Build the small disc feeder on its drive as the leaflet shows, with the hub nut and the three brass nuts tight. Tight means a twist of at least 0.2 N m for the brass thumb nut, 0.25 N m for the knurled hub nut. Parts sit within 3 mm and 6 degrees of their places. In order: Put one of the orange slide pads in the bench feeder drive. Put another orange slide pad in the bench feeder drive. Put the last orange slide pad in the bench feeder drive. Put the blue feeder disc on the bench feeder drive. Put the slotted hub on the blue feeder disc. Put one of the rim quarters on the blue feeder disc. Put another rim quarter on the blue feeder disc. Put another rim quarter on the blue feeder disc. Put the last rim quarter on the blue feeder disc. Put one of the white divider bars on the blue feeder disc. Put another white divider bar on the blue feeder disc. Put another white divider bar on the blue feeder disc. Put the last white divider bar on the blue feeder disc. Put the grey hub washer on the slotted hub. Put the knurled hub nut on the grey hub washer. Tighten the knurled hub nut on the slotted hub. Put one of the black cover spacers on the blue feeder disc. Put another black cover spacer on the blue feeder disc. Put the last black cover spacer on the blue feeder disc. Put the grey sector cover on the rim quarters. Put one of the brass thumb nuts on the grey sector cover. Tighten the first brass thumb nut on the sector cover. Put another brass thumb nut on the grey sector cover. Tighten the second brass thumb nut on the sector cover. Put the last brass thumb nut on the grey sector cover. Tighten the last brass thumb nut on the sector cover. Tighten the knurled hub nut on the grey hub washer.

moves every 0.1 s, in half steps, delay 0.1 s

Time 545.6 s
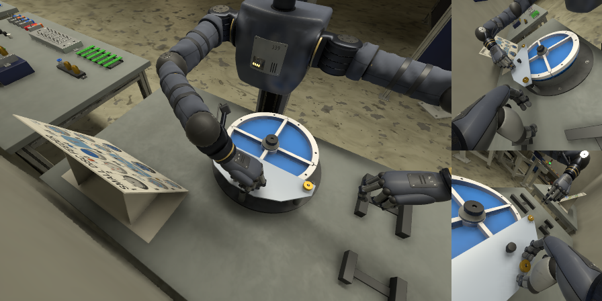C553 R515628320500600500600500492022t515528625i524565625m506565626r490540566l478539559e464587393 L595618303500600500596500473036t515479624i524428626m506428626r490460566l479461559e657584358

R499498497500440500500t500508498i500497499m500497499r500500499
R500500500498464499500t501514495i499495498m500495497r500500497l501501498
R500500500t501521493i499491497m499491496
R500500500499498502500i499493498r500500497l501501497
Ri499493498r500500497
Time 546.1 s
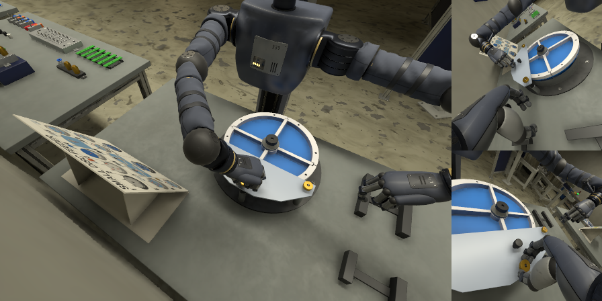C553 R515628320501600500599499515018t516531624i524563624m506564624r490540563l479540557e477585389 L595618303500600500596500473036t515479624i524428626m506428626r490460566l479461559e657584358

Ri499492498r500500497l500500498
R502498501500506500500r500500497l500500498
R500500500500530500500i499493498r500500497l500500498
R502500501500556500500e413500531 Le500502500
R501500503500568500500m500493498r500501498l500501498
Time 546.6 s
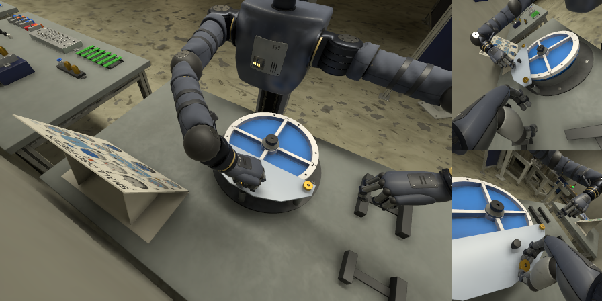C553 R515628320500600500600500493018t516530624i524563624m505564624r491540558l479540554e467585392 L595618303500600500596500473036t515479624i524428626m506428626r490460566l479461559e658584358

R501500503500578500500
R502500501498586499500e432458538
R502500501498584499500r499501499l500501499
R500500500500578500500
R500500500501576498500e497428516
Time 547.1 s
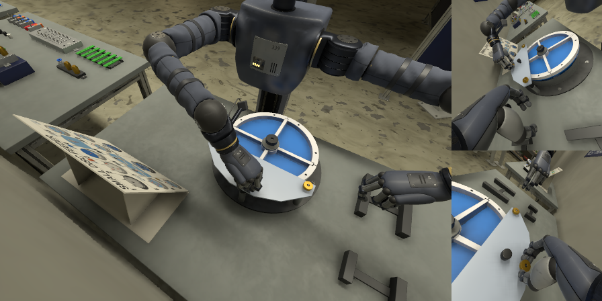C553 R516628320499600500564501423018t515531624i524563624m506564625r490541556l478542552e452574401 L595618303500600500596500473036t515479624i524428626m506428626r490460566l479461559e657584358

R500500500501576498500t502519494r500502499l500500499
R500500500500574500500
R502500501500576500500e530464493
R502500501500586500500e530502481
R500500500500596500500t502517494i498492497m500490496e544512471
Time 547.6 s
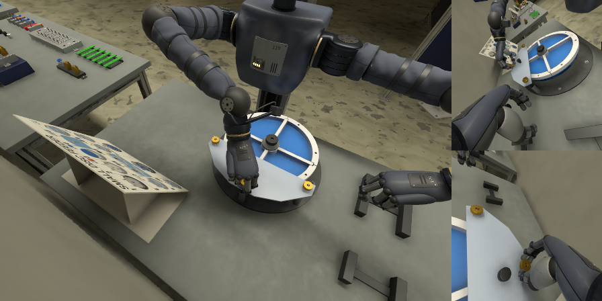C553 R516628320500600500495500400018t515532624i524563625m506565625r490543556l478542551e458562400 L595618303500600500596500473036t515479624i524428626m506428626r490460566l479461559e657584358

R500500500500602500500e554532461
R503500499500604500500t501513496i499493498m500493497e561566453
R503500499500606500500t500505499i500497500m500498500e569588454
R500500500500598500500t500499500i501501500m500501500e576570463
R499500502502560501500t500499500i500502500m500502500
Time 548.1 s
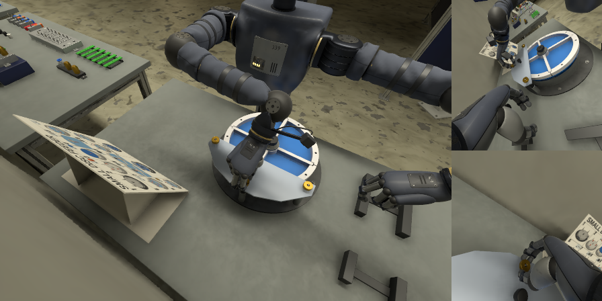C553 R516628319501600499422500438020t515530624i524564625m506566625r490543556l478542551e475577390 L595618303500600500596500473036t515479624i524428626m506428626r490460566l479461559e657584358

R501500503502512501500t500498500i500503500m500504500
R499500504500460500500t500497500i500504500m500504500
R497500503500420500500t500493500i500507500m500505500r500498504l501498504
R497500503501402498500i500504500m500503500r500499504l500499503
R499500502501396498500r500498507l501498505e415508538
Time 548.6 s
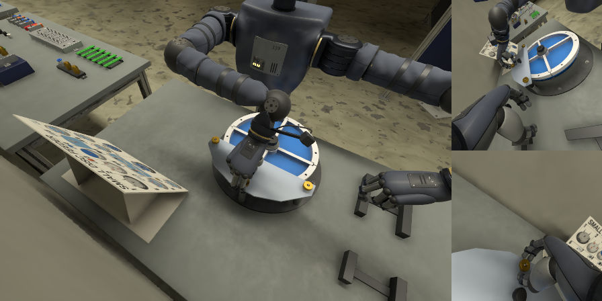C553 R516628320500600500452500412033t515523624i524572625m506572625r490542559l478540553e465578393 L595618303500600500596500473036t515479624i524428626m506428626r490460566l479461559e657584358

R499502502500394500500t500498500r500499504l500499503
R499500502500396500500i500501500r500501503l500500503
R497500501501402498500m501500500r500500502l500500503
R498500499501408498500r500499503l500500502
R499498497499412497500e490528505
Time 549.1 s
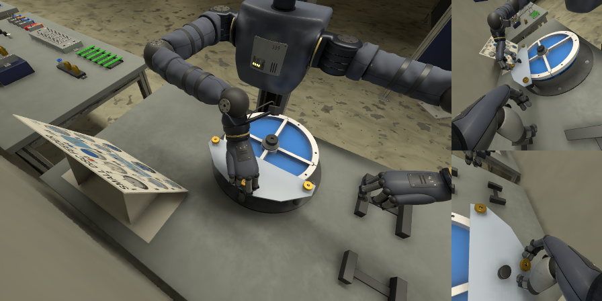C553 R516629320499600501541501409036t515522624i524573625m506572625r490541565l478540558e451584400 L595618303500600500596500473036t515479624i524428626m506428626r490460566l479461559e657584358

R499498497499414497500l501500501e506524496
R498498499501414498500
R500500500501410498500
R501502498501408498500t500503500i500497500m500496500e566512462
R501500498498416499500t500511500i500490500m500488500
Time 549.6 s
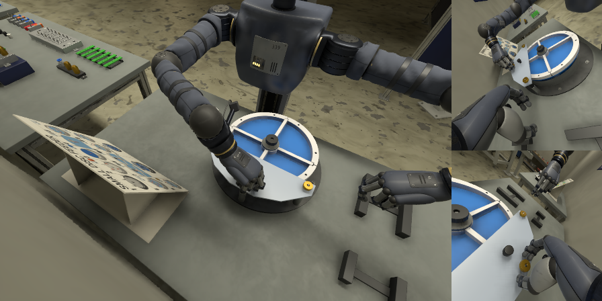C553 R515629320500600501595501468034t515522624i524572625m507571625r490540566l479539559e460590395 L595618303500600500596500473036t515479624i524428626m506428626r490460566l479461559e658584358

R501496498498426499500t500511500i500490500
R500500500500434500500t500503500i500494500m500495500
R500500500500460500500t499498500i500496501m500501500
R500500500499490502500t500507498i499499499m499496498
R496500499499526502500t500516496i499496498m499493497r500500497l500500498e455504514
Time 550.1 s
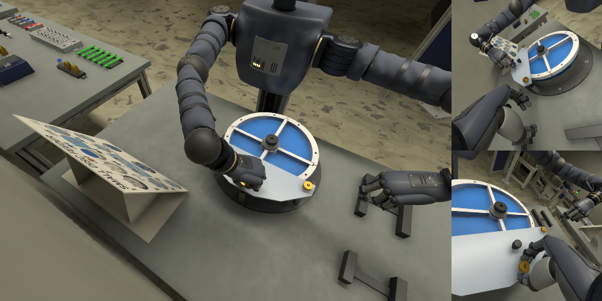C553 R516628319500600500599500510020t516527624i524562625m506563625r490540566l479539559e477587389 L595618303500600500596500473036t515479624i524428626m506428626r490460566l479461559e657584358

R496502501499554502500t500515496
R499500504500568500500t500514496i499495499m500493498r500500497l501500497
R499500502500580500500t502515496i499494498m500491497r500500497e417498539
R499500502500590500500t503517495i498492498m500489496r500500497l501500498
R499500502498590499500t503520493i498491497m500488495r500500497l500500498
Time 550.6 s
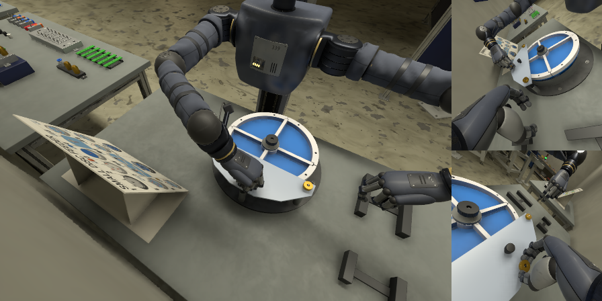C553 R516628320499600501587501450018t514530624i524562625m506563625r490540561l479540556e455587398 L595618303500600500596500473036t515479624i524428626m506428626r490460566l479461559e657584358

R499500502498584499500r500500497l500500498e464456524
R501500503500580500500m499488495l500500498
R501500503500580500500t504519494r500501498l500501498e496472505
R501500503500582500500e506514496
R501500503500588500500e523522483
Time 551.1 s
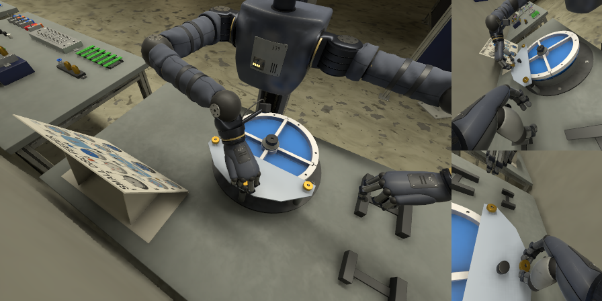C553 R516628320500600501529501404017t514531624i523563625m506563625r491541558l479540552e451581400 L595618303500600500596500473036t515479624i524428626m506428626r490460566l479461559e657584358

R501500503499596502500r499501499l500501499
R503500503499602502500
R504500501499606502500t503517494e577486461
R502500501499606502500t501508498i499495499m500494498
R502500501501604503500t500499500i500501500m500500501r501500500l500499500e597494464
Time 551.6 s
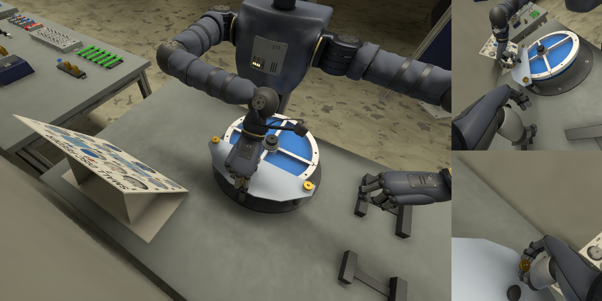C553 R516628320501600500440500420018t515531624i524563625m506563625r490541557l478541552e468580392 L595619303500600500596500473036t515479624i524428626m506428626r490460566l479461559e657584358

R503500503501578503500t500499500i500502500m500502500
R503500503501538503500t500498500i500503500m500503500
Rt500496500i500503500m500503499
Rt500493500i500506500m500506499r499499502l501500502
Rt500494500i500507500m500506499r499499504l501498503
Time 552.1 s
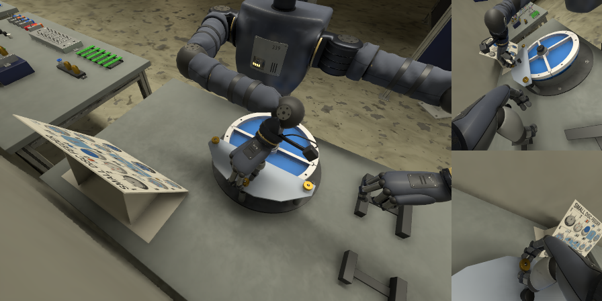C553 R516629320500600500416500446031t515524624i524571625m506571625r490541558l479540553e478580389 L595618303500600500596500473036t515479624i524428626m506428626r490460566l479461559e657584358

Ri500503500m500503500l500499505
R500498500500496500500t500498500r500500506l500499503
R498500499500464500500r500500504
R496500501500426500500m501500500r500501503l501500502
R495500502501402498500r500500502e410498534
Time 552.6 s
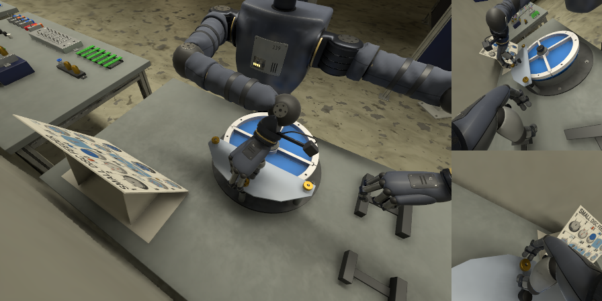C553 R516629320499600501433500425036t515522624i524572625m506572625r490540564l479539557e471580391 L595618303500600500596500473036t515479624i524428626m506428626r490460566l479461559e658584358

R497500503501396498500
R499498502499396497500l500500502
R500498500499396497500e434522536
R500500500498400499500e453510530
R497500501498408499500
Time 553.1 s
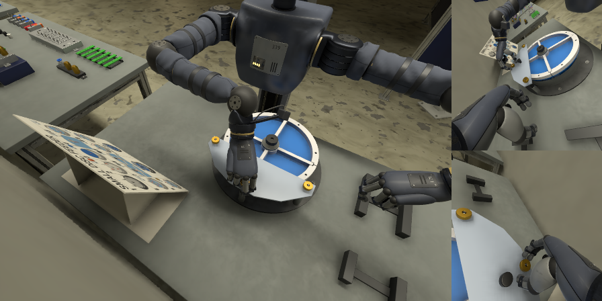C553 R516629320499600500530501405036t515522624i524572625m507573625r490540566l479539560e452582400 L595618303500600500596500473036t515479624i524428626m506428626r490460566l479461559e658584358

R498500499501412498500
R499498497501414498500e503524497
R499500497501414498500
R499498497500410500500
R500500500501406498500t500502500i500498500m500497500
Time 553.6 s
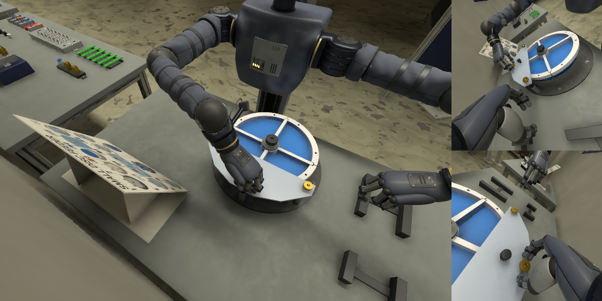C553 R515628320499600501586501449036t515522624i524572625m507573625r490540566l479539560e455590398 L595618303500600500596500473036t515479624i524428626m506428626r490460566l479461559e657585358

R500500500499414497500t500510500i500490500m500489500e570498463
R501500498498426499500t500511500i500489500m500488500
R499498497497432501500t500503500i500499500m500498499
R500500500500454500500t501509497i499497498m499496497r500500498l500500498
Rt501517494i498493497m499493496r500500497l501500497
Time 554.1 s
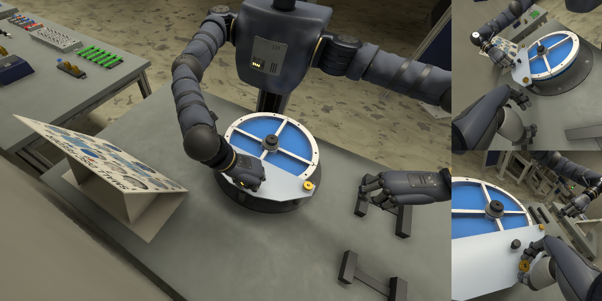C553 R516629319501600500599499512021t516528624i524564625m506564625r490540566l479539559e476587389 L595618303500600500596500473036t515479624i524428626m506428626r490460566l479461559e657584358

R498500499499520502500t501520494i499492498m499492497r500500497
R499498502499552502500t501519494i499493498m500492497r500500497l501501497e417510526
R499498502499568502500t501517495m500493498r500500497
R499500502500580500500t501512497i499495499m500495499r500500497l500500498
R499500502498590499500t502515495i499494498m500493497r500500497l500500498e420488542
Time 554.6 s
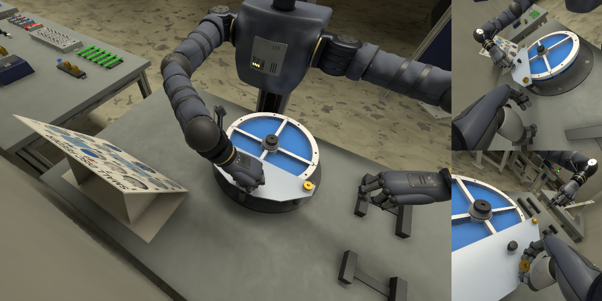C553 R515629320499600501595501467018t515530624i523563624m506564625r490540561l479540555e460589395 L595618303500600500596500473036t515479624i524428626m506428626r490460566l479461559e657584358

R501500503498590499500t501513497i499495499m500494498l500500498
R501500503500584500500t502515495i499494498m500492497r500501497l500501498
R501500503500582500500t502517494i499493498m500491496l500501498
R501500503500580500500t503518494i499492498m500490496e496464505
R501500503500580500500r499501499l500501499e508502494
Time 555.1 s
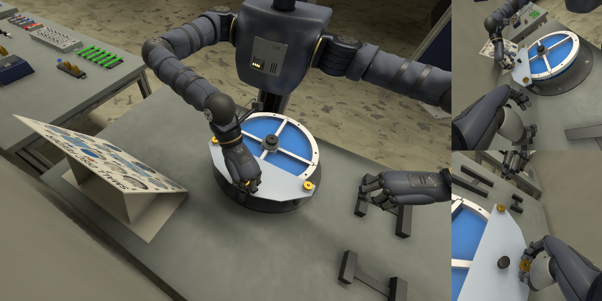C553 R516628320500600500537500407018t514531623i524563625m506564625r490541557l478541552e450580401 L595618303500600500596500473036t515479624i524428626m506428626r490460566l479461559e657585358

R501500503500586500500e523520483
R502500501500596500500
R502500501499602502500i498491497r500502499
R502500501501604503500 L501500503
R502500501501606503500t501509498i499495499m500494498r500501500e588488461
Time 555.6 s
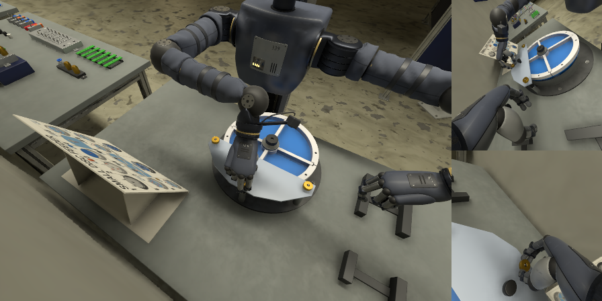C553 R516629320501600500450500413018t515531624i523563625m506564625r490543556l478542551e462580394 L595618303500600500596500473036t515479624i524428626m506428626r490460566l479461559e657585358

R502498501501606503500t499500500i501500500m500499500r500499500
R501498503501582503500t500499500i500502500m500502500
Rt501498500i500503500m500503500r500499500
R499500502502486501500t501497500i500504500m500503500
R497500503502438501500t500494500i500506500m500505500r500499502l500499501
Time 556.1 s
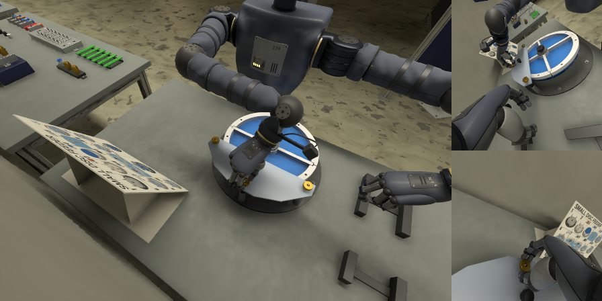C553 R517628319500600500420500439025t515528624i524567625m507569625r490542556l478542551e475580389 L595619303500600500596500473036t515479624i524428626m506428626r490460566l479461559e657584358

R497500503502410501500t500494500m500505500r500499506l501497503e420496529
R497500503500400500500m500502500l501498505
R497500501500396500500t501497500
R497500501501396498500r500500502l500500502e429516539
R497500501501400498500r500500502l500500502
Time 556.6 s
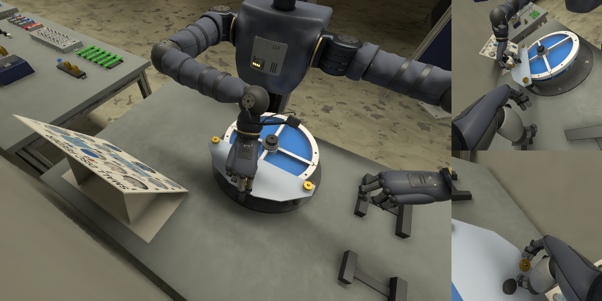C553 R516629320499600501499501400035t515522624i524572625m507572625r490541562l479539556e455582398 L595618303500600500596500473036t515479624i524428626m506428626r490460566l479461559e658584358

R498498499499406497500r500500502e465512522 Le500502500
R498500499499410497500r500500502l500500502
R497498497501412498500r500500502e497524501
R499500497501414498500l501500502
R499498497498412499500
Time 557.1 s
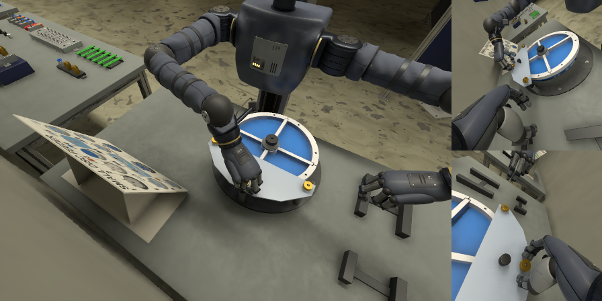C553 R516629320500600501573501432036t515521624i524572625m507572625r490540566l479539559e452588400 L595618303500600500596500473036t515479624i524428626m506428626r490460566l479461559e657585358

R499500497498408499500
R500500500500410500500t500507500i500492500m500491500e571496461
R502502501500422500500t500511500i500489500m500488500e577470461 Le500498500
R499498497500430500500t500510500i500488500m500488500
R498498499500446500500t500508500i500495500m500500499
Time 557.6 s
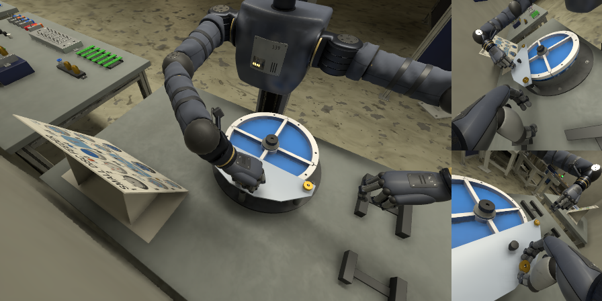C553 R516628319500600500600500502020t516528624i524563626m507564627r490541566l479539560e471587390 L595618303500600500596500473036t515479624i524428626m506428626r490460566l479461559e657585358

R500500500500472500500t499502499i499498499m499497498
R498500499t499511497i498496498m499494497r500500498l500500498
Rt500517494i498493497m499490496r500500497l500500497
Rt500518494i499492497r500500497
R499500497499514502500t499514496i499493498m500491497r500500497l501500497e470496507
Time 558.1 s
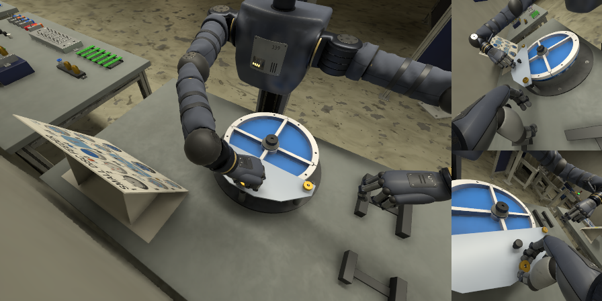C553 R515629320500600500599500515018t517530624i524562625m506563625r490540563l479539557e478586388 L595618303500600500596500473036t515479624i524428626m506428626r490460566l479461559e657585358

R498500499499540502500t499516495i499493498m500490497r500500497
R498498499498560499500t499518494i498492497m500490496r500500497l501501498
R497500501498570499500t499519493m500489495r500500497l500500498e410496539 Le500502500
R498500499500580500500l500500498
R498498499500588500500r500501497l500500498e436454539
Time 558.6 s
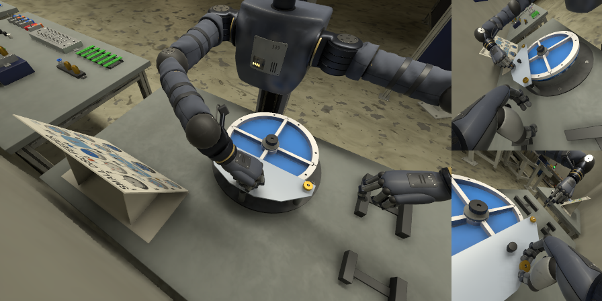C553 R516629320499600501593501463018t514530624i524561625m507564626r490540559l479539553e458584396 L595618303500600500596500473036t515479624i524428626m506428626r490460566l479461559e658585358

R498498499498588499500 Le500498500
R497498501498582499500t503519494l500501499
R497498501498578499500
R497500501498578499500t506519494m499487495r499501499l500501499
R497500501498578499500e522454499
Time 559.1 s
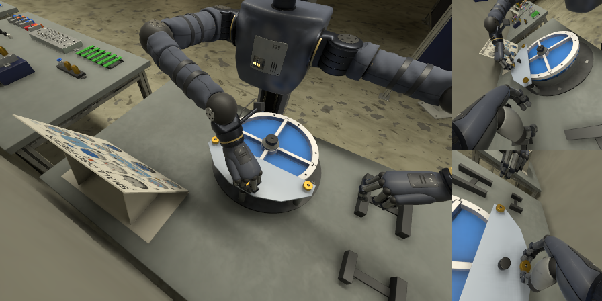C553 R516629320499600500542501409017t511530623i524561624m507564626r490541557l479541552e453567401 L595618303500600500596500473036t515479624i524428626m506428626r490460566l479461559e658584358

R497500501500582500500t508518495r500501499l500501499e521498488
R497498501500594500500
R497498501500604500500t511518495m499485494r500501499e557498469
R496500501499608502500e563534460
R491500501499608502500t505515495i499496499m498482493e566570455
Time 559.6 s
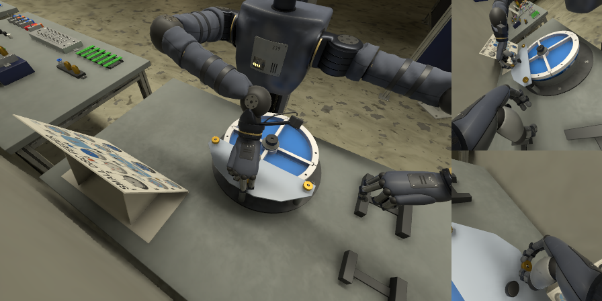C553 R518628319501600500451500413009t520537622i523556623m508567627r490543555l478542551e465568395 L596619303500600501596500473036t515479624i524428626m506428626r490460566l479461559e658585358

R488500504501608503500t499510496m497482492e577568461
R490500509501584503500t497512496i499495499m498483494e569544473
R491500514501542503500m498484494e534514488 L496496505
R493500514t498513495i499497499e507500498 L498496506
R490500516502504501500t498512495e501504498
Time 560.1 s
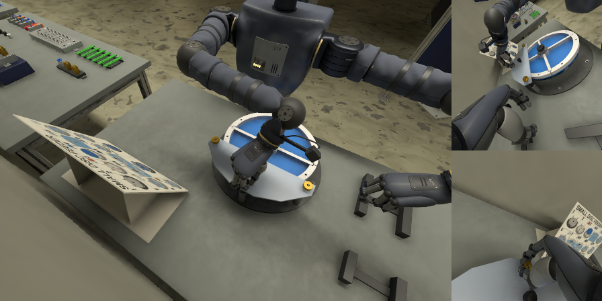C553 R517628318500600499417500445008t519538622i523554623m508567627r490543555l478542551e478578389 L595619302500600501596500473036t515479624i524428626m506428626r490460566l479461559e657585358

Re498500499
hold
hold
R498496506498500499500
hold
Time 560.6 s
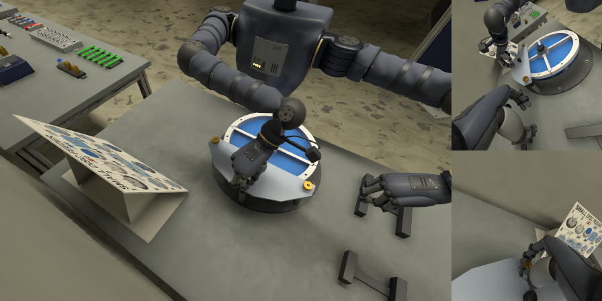C553 R518628318500600499417500444007t519538622i522553623m507567627r490543555l478542551e479577389 L595619302500600501596500473036t515479624i524428626m506428626r490460566l479461559e657585358

hold
Rt499513495i500497499m499482493
hold
R499498504500500500500
hold
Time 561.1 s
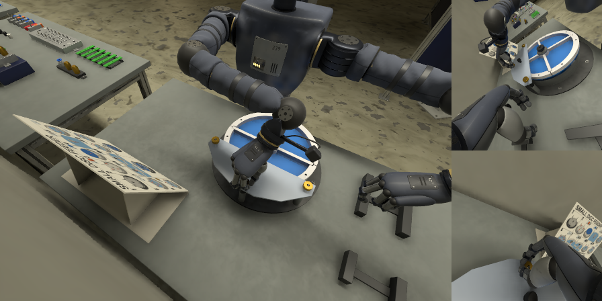C553 R517628317500600498417499444006t519538622i523552623m508566627r490543555l478542551e479578389 L595619302500600501596500473036t515479624i524428626m506428626r490460566l479461559e657585358

hold
hold
R499498502500500500500
Rt499515495
hold
Rt498513495i499497499m498483493
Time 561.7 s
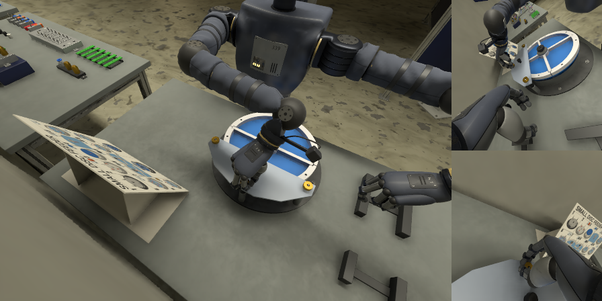C553 R517628317500600498417499444002t520541622i523552623m508564627r490543555l478542551e479578389 L595619303500600500596500473036t515479624i524428626m506428626r490460566l479461559e657585358

hold
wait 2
Ri499496498
R503500510t497509496i500496499
R499500516503502499500t496501499i501502501m499491496r500499502l500499501
R494500523504506499500t495487502i501513502m499502498r500498506l501498505
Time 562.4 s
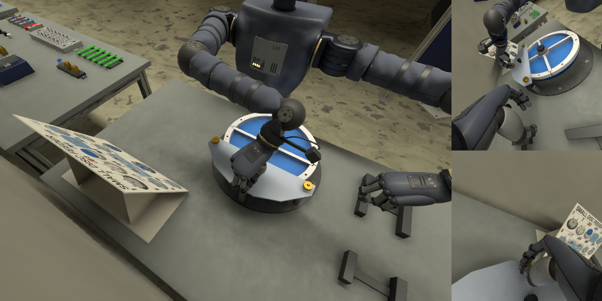C553 R517628317500600498417499445001t522543621i523554624m507563627r490542556l478541551e479578389 L595619302500600501596500473036t515479624i524428626m506428626r490460566l479461559e657585358

Rt493478503i501513501m499509498r500497507l501497506
Rt490475504i501515501m499508499r500499507l501499507
R498500512t488478503m500508500l500500504
R497500503500502500500t497493500m500503500r500500502
Rt500501500i500501500m501500500r500500502l500500501
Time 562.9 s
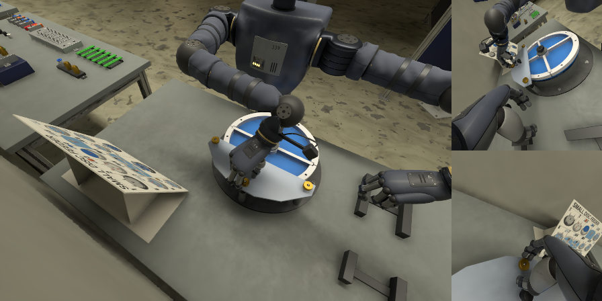C553 R516628320500600500415500447041t514517624i524573625m506574625r490540565l479539559e478578389 L595618303500600500596500473036t515479624i524428626m506428626r490460566l479461559e657585358

Rt502504500m500499500r500500501
R502500501m500499500
hold
R499500502500490500500t500501500
R498500499500452500500
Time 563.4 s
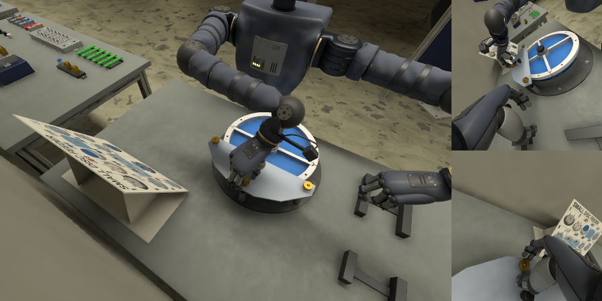C553 R516628320500600500417500445037t515521624i524573625m506573625r490540566l479539560e478578389 L595618303500600500596500473036t515479624i524428626m506428626r490460566l479461559e657585358

R498500499500416500500
R497500503501400498500e409496536
R496500505501396498500
R499498504500396500500
R500500500500396500500
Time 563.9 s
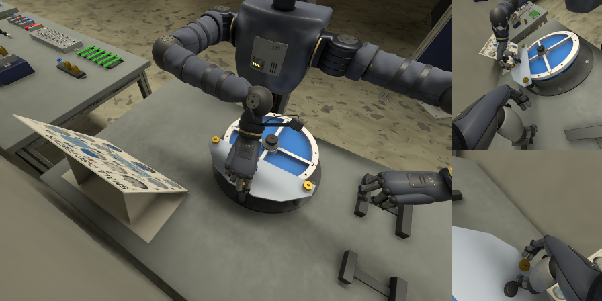C553 R516629320499600501489501401036t515521624i524573625m506573625r490540566l479539560e457579397 L595618303500600500596500473036t515479624i524428626m506428626r490460566l479461559e657585358

R498500499501402498500e457518525
R498500499499410497500
R498498499499414497500
R498500499501416498500
R501498498499426497500e517524487
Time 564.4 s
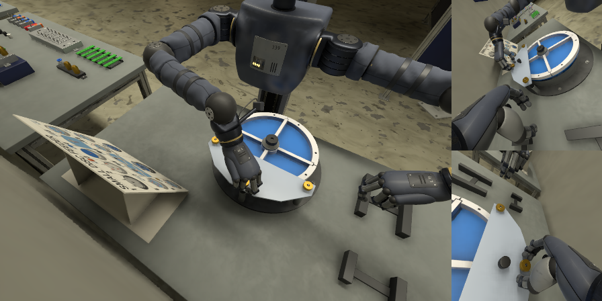C553 R515628320499600501567501426036t515521624i524573625m506573625r490540566l479539560e451587400 L595618303500600500596500473036t515479624i524428626m506428626r490460566l479461559e657585358

R501500498499458497500
hold
R499500502
Rt500506500i500494500m500494500 L499498502
Rt500512500i500488500m500488500
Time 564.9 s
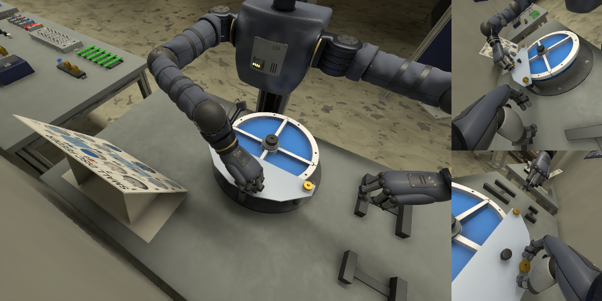C553 R516628320500600500579500439033t515523624i524571625m506571625r490540566l479539560e453588399 L595618303500600500596500473036t515479624i524428626m506428626r490460566l479461559e657585358

Rt500512500i500488500m500488500
Rt500504499i499498499m500498499
Rt501513495i498497498m499495496r500500498l500500498
Rt503524490i498491496m499489494r500500497l501500497
Rt502520493i499492497m500491496r500500497
